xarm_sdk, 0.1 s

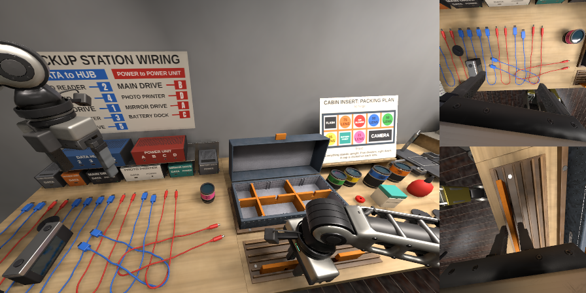R 296 -157 40, 0 -1 -100, 96 27 0, 22. L 330 351 273, 0 0 -100, 0 -100 0, 110. Base. Head 9 34. Camera 127 13 506, 82 12 -57, 15 -99 0
right.set_servo_cartesian([296.0, -157.3, 39.5, -180.0, 0.3, 105.6])
right.set_gripper_position(173)
left.set_servo_cartesian([330.2, 350.8, 272.6, 179.9, 0.0, 0.0])
left.set_gripper_position(850)
base.move(0.0, 0.0, 0.0)
head.move(8.5, 34.5)

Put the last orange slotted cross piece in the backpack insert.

right.set_servo_cartesian([296.0, -157.4, 39.5, -180.0, 0.3, 105.6])
right.set_gripper_position(3)
head.move(8.4, 34.4)
